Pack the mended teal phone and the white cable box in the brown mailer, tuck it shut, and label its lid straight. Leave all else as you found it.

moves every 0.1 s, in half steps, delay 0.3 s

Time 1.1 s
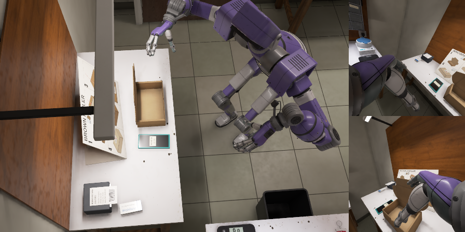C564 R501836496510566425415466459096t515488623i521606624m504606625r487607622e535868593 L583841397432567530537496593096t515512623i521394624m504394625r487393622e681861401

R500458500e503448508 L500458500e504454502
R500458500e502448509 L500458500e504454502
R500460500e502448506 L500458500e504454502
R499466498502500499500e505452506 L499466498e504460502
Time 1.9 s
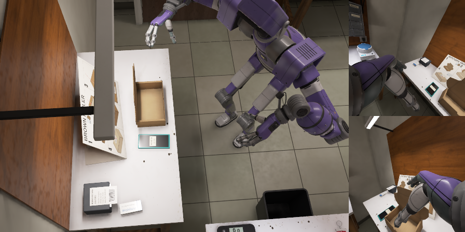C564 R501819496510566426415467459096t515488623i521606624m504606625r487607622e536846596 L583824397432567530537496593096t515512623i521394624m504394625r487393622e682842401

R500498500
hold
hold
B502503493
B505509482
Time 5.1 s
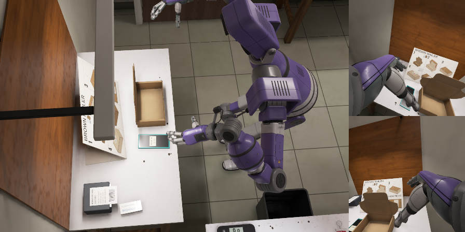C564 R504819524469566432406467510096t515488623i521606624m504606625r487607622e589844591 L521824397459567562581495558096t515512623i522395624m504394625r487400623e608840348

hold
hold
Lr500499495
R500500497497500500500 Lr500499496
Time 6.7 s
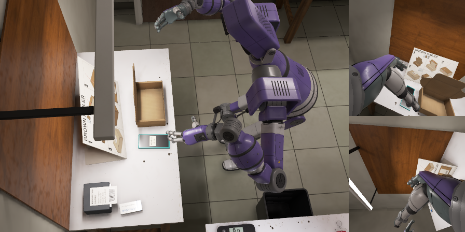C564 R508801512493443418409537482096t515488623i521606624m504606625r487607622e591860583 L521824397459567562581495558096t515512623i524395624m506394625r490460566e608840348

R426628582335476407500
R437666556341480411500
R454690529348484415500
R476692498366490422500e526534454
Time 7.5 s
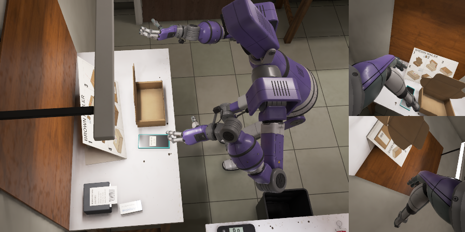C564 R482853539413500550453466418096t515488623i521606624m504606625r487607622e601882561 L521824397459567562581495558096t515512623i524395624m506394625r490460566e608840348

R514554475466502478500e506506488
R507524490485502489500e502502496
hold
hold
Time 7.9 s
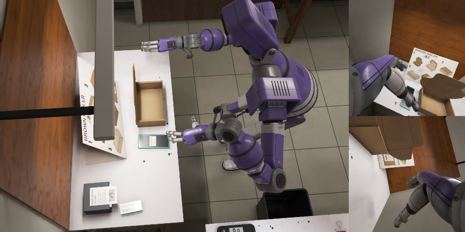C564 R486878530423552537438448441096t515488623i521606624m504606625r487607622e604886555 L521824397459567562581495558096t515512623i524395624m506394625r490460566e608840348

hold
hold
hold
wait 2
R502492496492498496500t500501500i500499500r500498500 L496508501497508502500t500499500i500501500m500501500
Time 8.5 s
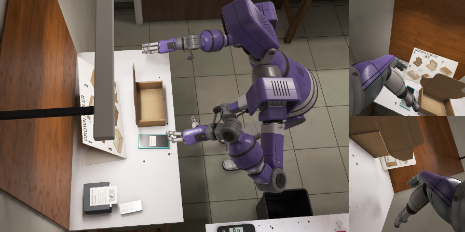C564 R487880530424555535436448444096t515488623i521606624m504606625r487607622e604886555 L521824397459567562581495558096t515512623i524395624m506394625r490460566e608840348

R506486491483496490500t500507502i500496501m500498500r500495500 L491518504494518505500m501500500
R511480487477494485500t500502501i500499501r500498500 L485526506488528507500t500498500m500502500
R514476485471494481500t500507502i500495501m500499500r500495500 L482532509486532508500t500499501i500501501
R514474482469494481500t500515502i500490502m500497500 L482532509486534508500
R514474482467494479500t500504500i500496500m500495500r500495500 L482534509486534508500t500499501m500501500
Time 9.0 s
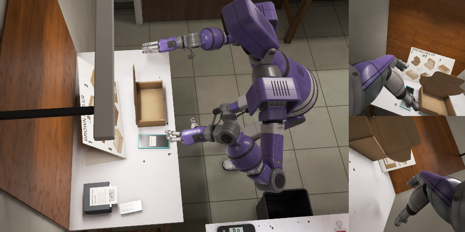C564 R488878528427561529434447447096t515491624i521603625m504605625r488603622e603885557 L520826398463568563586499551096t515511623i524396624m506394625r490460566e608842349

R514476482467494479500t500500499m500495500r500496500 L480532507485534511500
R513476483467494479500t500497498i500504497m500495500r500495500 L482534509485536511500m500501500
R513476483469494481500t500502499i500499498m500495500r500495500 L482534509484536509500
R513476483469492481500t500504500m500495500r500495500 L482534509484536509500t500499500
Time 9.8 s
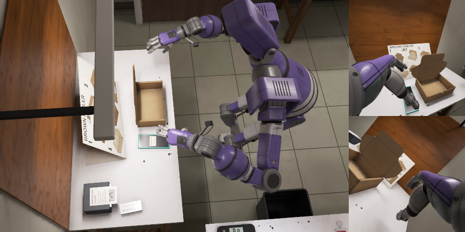C564 R494869520447584489423447464078t515501624i521593626m504595625r488593622e595879566 L512840401486579560599517501096t515509624i524397625m506397625r490460566e604846350

R513478483469494481500t500504500i500496500m500495500r500496500 L481534511484536509500
R513478483467494479500t500505500i500496500m500495500r500495500 L481534511484536509500t500499500i500501500
R513480483467494479500t500505500i500496500m500495500r500496500 L483532510484534509500
R511480485469494481500t500505500i500496500m500495500r500495500 L483532510484534509500i500501500m500501500
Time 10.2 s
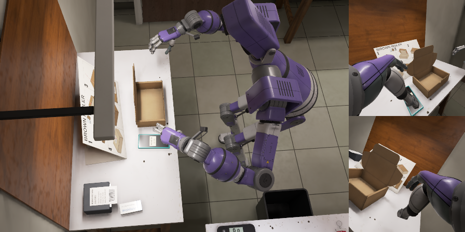C564 R498864515461586468417452473067t515507624i521589626m504589625r488587622e591877567 L509847403495584553594522475094t515508624i524399625m506398625r490460566e598847352

R511484487473494483500t500504500i500496500m500495500e490504490 L483534510484536509500
R507488490481496487500i500496500m500495500 L483532510484534509500t500499500
R505492494490498493500t500502500i500498500m500499500 L483532510484534509500
Rt500510499i500494499m500497499 L483534510484534509500i500501500m500501500
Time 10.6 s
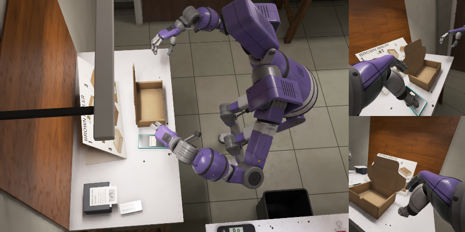C564 R501860511475581447411459479056t515512624i521584626m504583625r488581622e589876567 L505855405502590544583523449092t515507624i524400625m506399625r490460566e589851356

R500500500t499500500i500498500m500499500 L484534512484536509500
Rt500504500i500497500m500497500 L484534512484536509500t500499500m500502500
Rt500495500i500501500m500500501 L483532510484536509500m500501500
Rt500497500 L483532510484534509500t500498500
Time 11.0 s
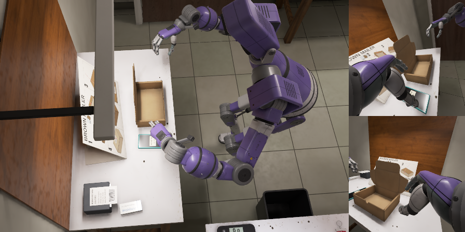C564 R502858510480579442410462480046t515518624i521579625m504580625r488580622e587877566 L502862406506594533566521428090t515506624i524401625m506400625r490460566e580852360

Rm500501500 L484532512486534508500t500499500i500501500m500501500
L485534511484534509500
L484536512484536509500
L484536512484536509500t500499500i500501500m500501500
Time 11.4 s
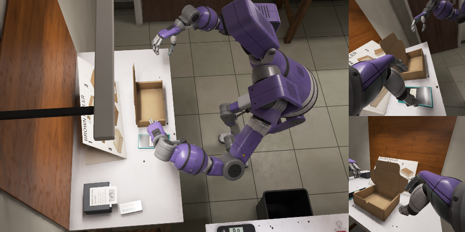C564 R502859510480579442410462480048t515515624i521579625m504579626r488580622e587877566 L499869408507598521544516412088t515504624i524401625m506401625r490460566e572852366

L485538511484534509500
L485544511484532509500
L489556508488528507500
L492562506492520506500
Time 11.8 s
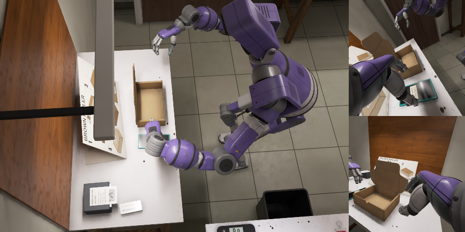C564 R502859510480579442410462480049t515515624i521579625m504579625r488580622e587877566 L495876410504600508519507402086t515504624i523403625m506402625r490460566e564852371

L497558502
L498544501498502501500
L500524500
hold
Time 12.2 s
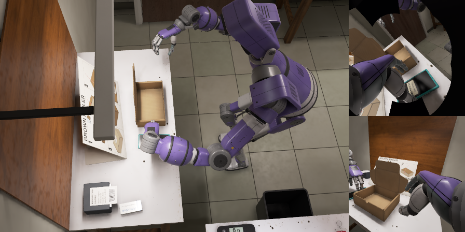C564 R502859510480579442410462480049t515515624i521579625m504579625r488580622e587877566 L493888411500600500501500400085t516503624i523403625m506403625r490460566e560853376

hold
hold
hold
hold
R502502499
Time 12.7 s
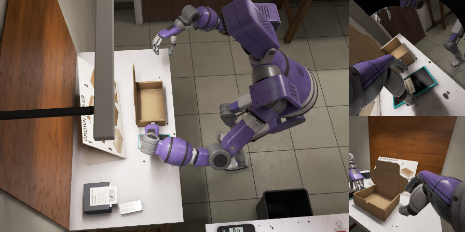C564 R502859510480579442410462480049t515515624i521579625m504579625r488580622e587877566 L493892411500600500501500400085t516503624i523403625m506403625r490460566e560855377

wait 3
L500502500
L498508501
L498512501
L498512501
L498512501
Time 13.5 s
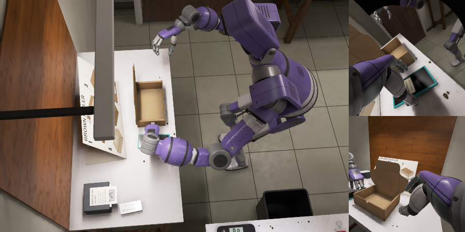C564 R502859510480579442410462480049t515515624i521579625m504579625r488580622e588877566 L493892411500600500501500400085t516503624i523403625m506403625r490460566e560855377

L498512501
L500512500
L500512500
L500512500
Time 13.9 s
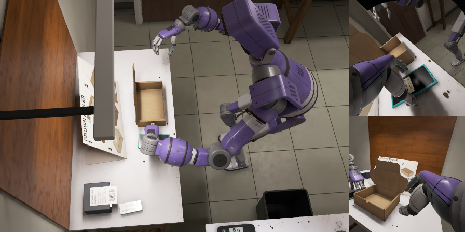C564 R502859510480579442410462480049t515515624i521579625m504579625r488580622e588877566 L492895411500600500501500400085t516503624i523403625m506403625r490460566e560856378

L498512501
L500512500
L500512500
L500500500
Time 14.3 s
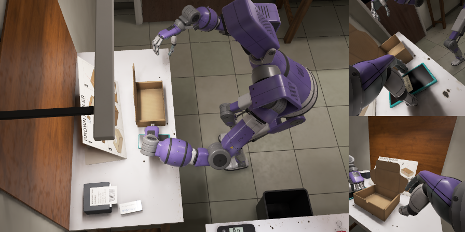C564 R502859510480579442410462480049t515515624i521579625m504579625r488580622e588877566 L492898411500600500501500400085t516503624i523403625m506403625r490460566e560856378

hold
Lm500500501
hold
L502500499
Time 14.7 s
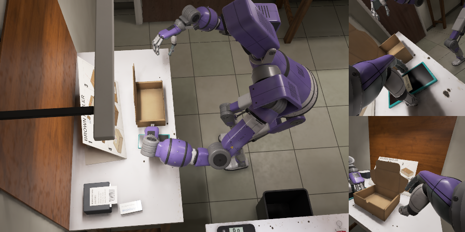C564 R502859510480579442410462480049t515515624i521579625m504579625r488580622e588877566 L492898412500600501501501400085t516503624i523403625m506403625r490460566e560857379

hold
Lt499494500i500504500m500504500
Lt499489500i500510500m500510500
Lt500488500i500512500m500512500
Lt500495500i500504500m500511500
Lt500501500i500499500m501500500
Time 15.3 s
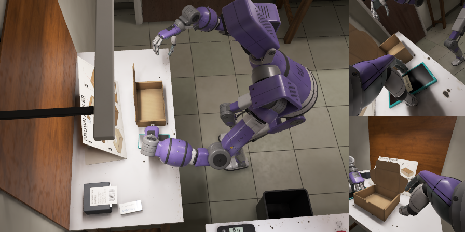C564 R502859510480579442410462480049t515515624i521579625m504579625r488580622e588877566 L492898412500600500501500400084t515502624i523404625m506403626r490460566e561857378

Lt500493500i500502500m500502499r500500499
Lt501485500i500506500m500504499r500500497
Lt501479499i500510500m500508499
Lt501481499r500500497
Lt501481499i499510500m500510499r500500497
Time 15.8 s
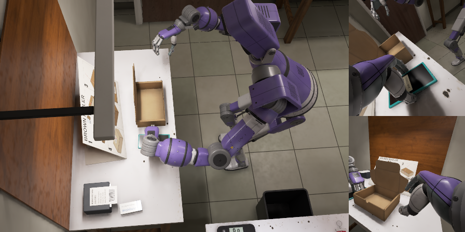C564 R502859510480579442410462480049t515515624i521579625m504579625r488580622e588877566 L492898412500600500501500400070t515496624i523411625m506411625r490460566e561857378

hold
Lr500500497
hold
L500492500r500499497
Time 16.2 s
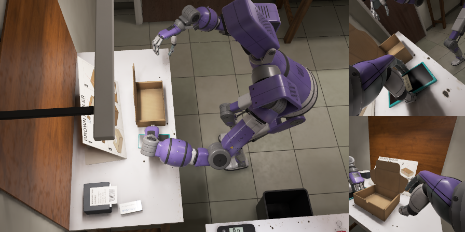C564 R502859510480579442410462480049t515515624i521579625m504579625r488580622e588877566 L492898411500600500501500400067t515493624i524411625m506411625r490460562e561857378

L501472502
L504450505501492502500
L510436510501478502500r500499498
L516436515500468500500
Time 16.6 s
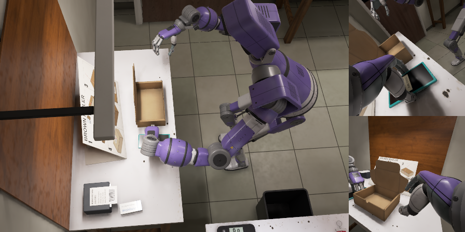C564 R502859510480579442410462480049t515515624i521579625m504579625r488580622e588877566 L493897412500600500501500400067t515493624i524411625m506411625r490459559e561857378

L520446517500464500500
L521452519500462500500r500499499
L520454520502462499500
L517458523502462499500
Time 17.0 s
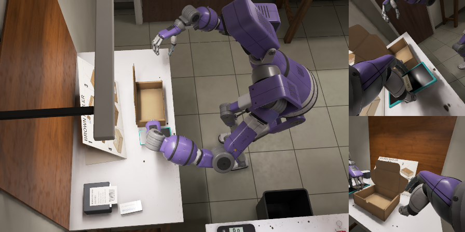C564 R502859510480579442410462480049t515515624i521579625m504579625r488580622e588877566 L495885414500600500517500402067t515493624i524412625m506411625r490458557e563856374

L515464524500462500500
L516466528500462500500
L512470531502464499500
L510476535502464499500
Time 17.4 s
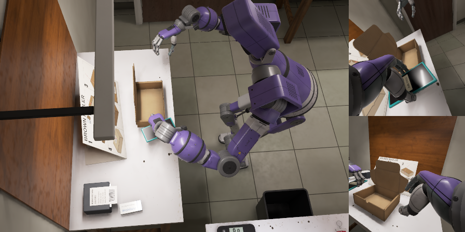C564 R502859510480579442410462480049t515515624i521579625m504579625r488580622e588877566 L499876418500600500544500410067t515493624i524412625m506411625r490457556e569856370

L508482538500462500500
L506486542500462500500
L503490545500464500500
L501492549500462500500
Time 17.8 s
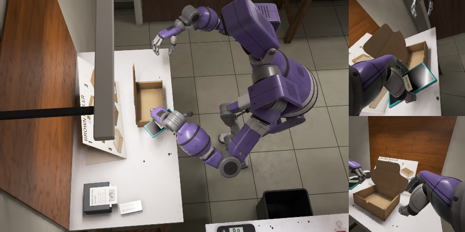C564 R502859510480579442410462480049t515515624i521579625m504579625r488580622e588877566 L501870425500600500566500425067t515493624i524412625m506411625r490457556e570856369

L499496553500462500500
L498498551500462500500
L494502549500462500500
L490502547500462500500
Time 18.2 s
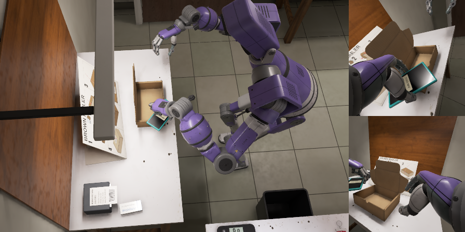C564 R502859510480579442410462480049t515515624i521579625m504579625r488580622e588877566 L502869435500600500584500446067t515493624i523412625m506411625r490457556e566858374

L486504545500464500500
L480506544498462501500
L475508541500462503500
L468514538501464502500
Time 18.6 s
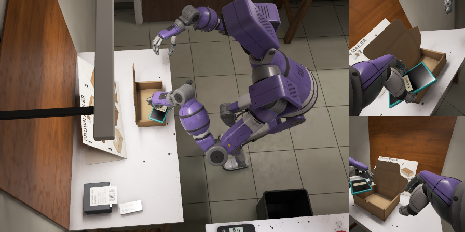C564 R502859510480579442410462480049t515515624i521579625m504579625r488580622e588877566 L500869445501600500596499471067t515493624i523412625m506411625r490457556e560861383

L463524537500466500500
L463528537498472501500
L472530530498484501500
L485524521
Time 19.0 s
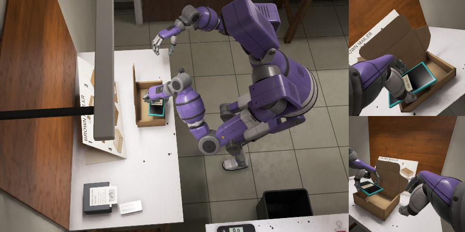C564 R502859510480579442410462480049t515515624i521579625m504579625r488580622e588877566 L494872453500600500600500497067t515493624i523412625m506411625r490457556e554862395

L494514509
hold
hold
L497516500
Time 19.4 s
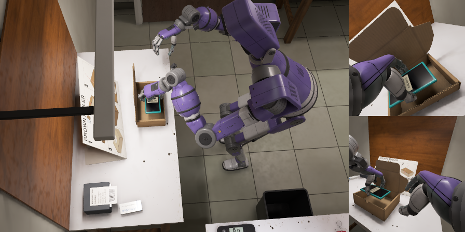C564 R502859510480579442410462480049t515515624i521579625m504579625r488580622e588877566 L489877458500600499600500507067t515493624i523412625m506411625r490457556e551863404

L494534499502498499500
L494554499e515516494
L496562501e518518491
L497564500e521522492
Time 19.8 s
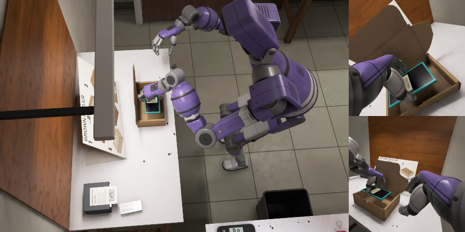C564 R502859510480579442410462480049t515515624i521579625m504579625r488580622e588877566 L489880458500600500600500507067t515493624i523412625m506411625r490457556e551864404

L500558500e521522495
L502542499e515514497
L502526499t500486499i500507500m500507500
L500512500t500495500i500502500m500502500
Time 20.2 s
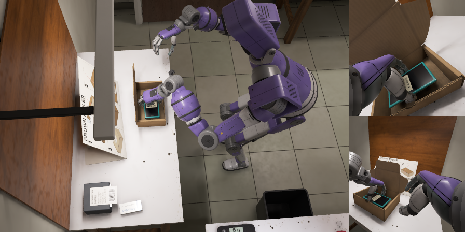C564 R502859510480579442410462480049t515515624i521579625m504579625r488580622e588877566 L488892459501600500600499508067t515493624i523412625m506411625r490457556e555867403

Lt500501500i500499500m500499500
Lt500501500
Lt500502500i500498500m500498500
Lt500502500i500497500m500498500
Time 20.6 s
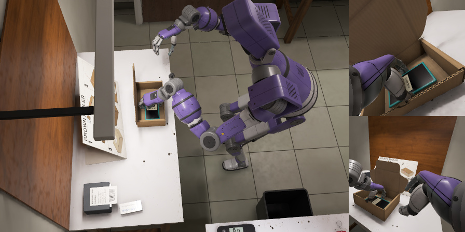C564 R502859510480579442410462480049t515515624i521579625m504579625r488580622e588877566 L488897458500600500600500508070t515495624i524410625m506410625r490457556e557870403

Lt500503500i500496500m500496500
Lt500503500i500498500m500498500r500501502
Lr500501505
Lr500502506
Lr500501505
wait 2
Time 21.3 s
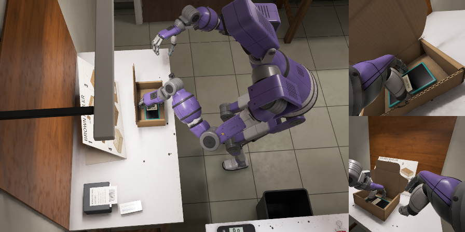C564 R502859510480579442410462480049t515515624i521579625m504579625r488580622e588877566 L488897459500600500600500508077t515498624i524407625m506407625r490458558e557870403

L500474500t501501500
L500446500t501502500
L503418500t500501500
L506408495500498500500i500501500r500500501
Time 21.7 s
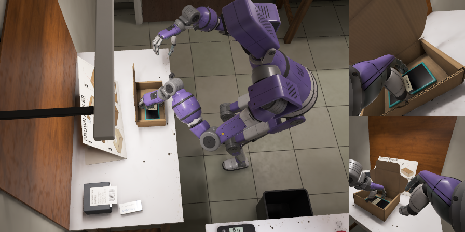C564 R502859510480579442410462480049t515515624i521579625m504579625r488580622e588877566 L488897459500600500600500508077t515499624i524407625m506407625r490459563e557870403

L521426472502490503500t500499500r500500502
L536456444503482508500r500500503e515500457
L536482417505472511500t500495500i500503500m500503500r500500502e535512437
L527492401508468511500t500499500i500501500m500501500e546514431
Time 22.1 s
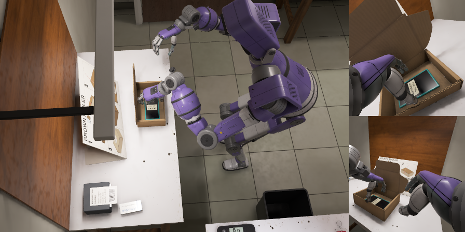C564 R502859510480579442410462480049t515515624i521579625m504579625r488580622e588877566 L488883458500600501600500509078t515500624i524407625m506407625r490459563e553865403

L518500395508466511500t500495500i500503500m500503500e553514434
L510500396507466512500t499500500i500500501m500501500e554510438
L500500396507466512500i500499500e550504443
L493500396507466512500t500501500i500499500e548500447
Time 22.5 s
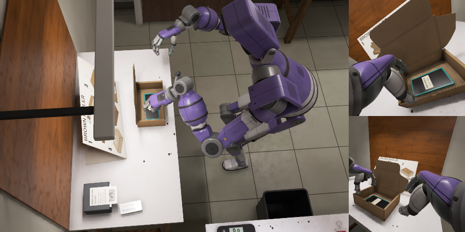C564 R502859510480579442410462480049t515515624i521579625m504579625r488580622e588877566 L495876443492600504596506526073t515497624i524409625m506409625r490459565e559867392

L488502392508464514500i500500499e546498451
L487502398508466514500i500501500m500501500
L486502396507466512500i500501500
L485500395508466514500t500499500i500501500
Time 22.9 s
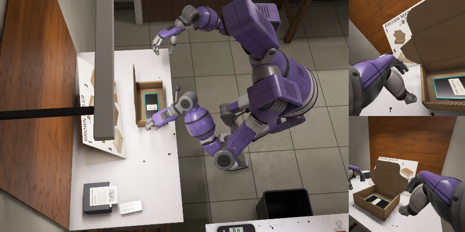C564 R502859510480579442410462480049t515515624i521579625m504579625r488580622e588877566 L495876421482598507586513549072t515496624i524409626m506410625r490459565e570868380

L484502397508466514500t500495500i500503500m500502500
L485502395508466514500t500499500i500501500m500501500e531492475
L483500396507466512500e525490477
L484500397508466514500t500501500i500501500m500501500e518492484
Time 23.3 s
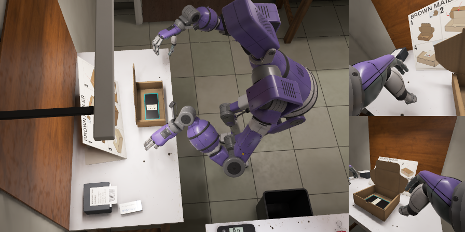C564 R502859510480579442410462480049t515515624i521579625m504579625r488580622e588877566 L492876400471595507570517569071t515496624i524410625m506410625r490459565e579867373

L483502396508464514500i500501500e513496491
L480504398508466514500e504498495
L475506402507466512500t500499500e493498500
L469508404507466512500t499500500e483498507
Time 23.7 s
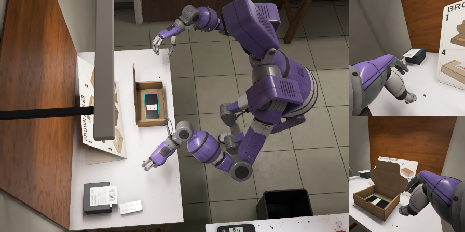C564 R502859510480579442410462480049t515515624i521579625m504579625r488580622e588877566 L489876378460592504549518585068t515495624i524411625m506411625r490459565e584866368

L461510407508466514500t500495500i500503500m500502500e472496513
L457514410508466514500t500499500i500501500m500501500e461496518
L453518415505466514500t500496500i500502500m500502500e452494523
L453524423505470514500t500501500i500499500m500501500e449490525
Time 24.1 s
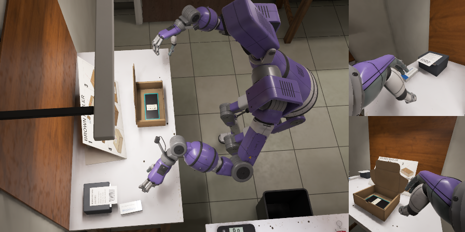C564 R502859510480579442410462480049t515515624i521579625m504579625r488580622e588877566 L483877356452588498525516595067t515494624i524412625m506412625r490459565e583865368

L460538445504480509500e459492525
L468548469502488506500e469498522
L479548488
L486538498m500499500
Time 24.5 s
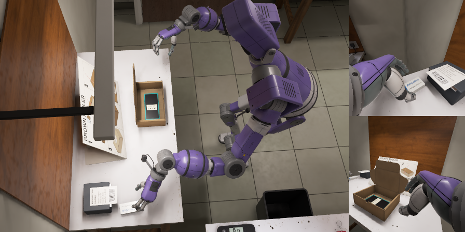C564 R502859510480579442410462480049t515515624i521579625m504579625r488580622e588877566 L473882336444583490499511599063t515492624i524414625m506414625r490459565e572863373

L491522502
hold
hold
hold
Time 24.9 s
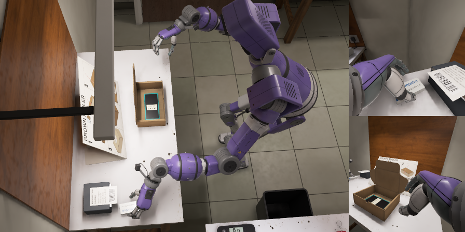C564 R502859510480579442410462480049t515515624i521579625m504579625r488580622e588877566 L469890333444582489496511599064t515493624i524413625m506414625r490459565e570864376

L501512502
L501526502
L501532502
L498528501
L500516500499500498500
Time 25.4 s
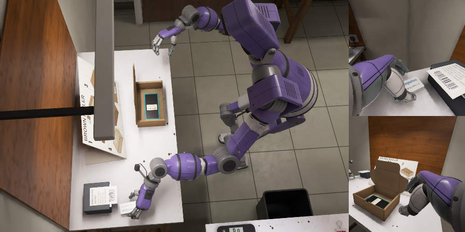C564 R502859510480579442410462480049t515515624i521579625m504579625r488580622e588877566 L469892334443582488496511599064t515493624i524413625m506413625r490459565e569864376

hold
hold
Lt500498500i500503500m500503500
Lt500492500i500508500m500508500
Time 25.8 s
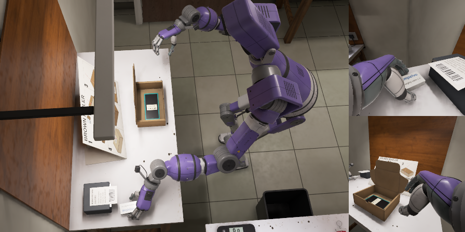C564 R502859510480579442410462480049t515515624i521579625m504579625r488580622e588877566 L469897334444582488496511599064t515493625i524413625m506413625r490459565e569865378

Lt500488500i500512500m500512500
Lt500489500i500512500m500512500
Lt500490500i500511500m500510500
Lt500499500i500501500m500500499
Lt500494499i499502499m500499499r500500498
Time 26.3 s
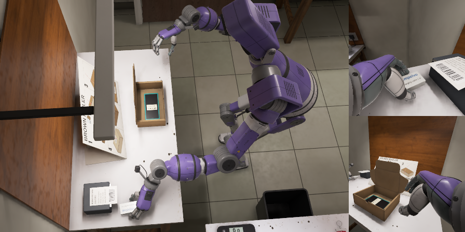C564 R502859510480579442410462480049t515515624i521579625m504579625r488580622e588877566 L469897334444582488496511599051t515486625i524420625m506420625r490459565e569865378

Lt501488498i499504499m500501499r500500497
Lm500503499
Lt501488498i499509499m500507499r500500497
Li499510499r500500497
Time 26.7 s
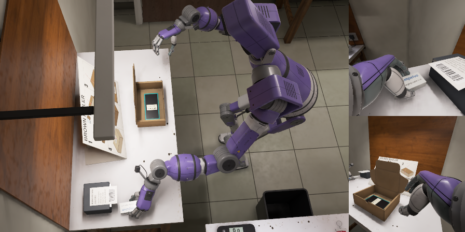C564 R502859510480579442410462480049t515515624i521579625m504579625r488580622e588877566 L469897334444582488496511599043t515483625i524424626m506426625r490459565e569865378

Lt501488498m500507499
Lr500499497
R497498500 L500498500
R487490492500492503500 L501478504500502500500
